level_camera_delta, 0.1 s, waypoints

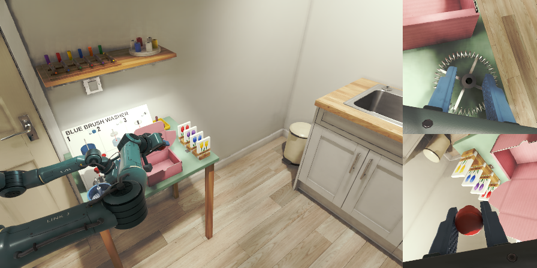R -163 622 790, 38 59 71, -82 57 -3, 28. L -339 846 801, 56 82 9, 16 -1 -99, 35. Base. Camera 900, -1 58 81, 100 1 0

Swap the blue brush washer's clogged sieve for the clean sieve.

R500499500499500501490 L501512500500500499500 B500500500
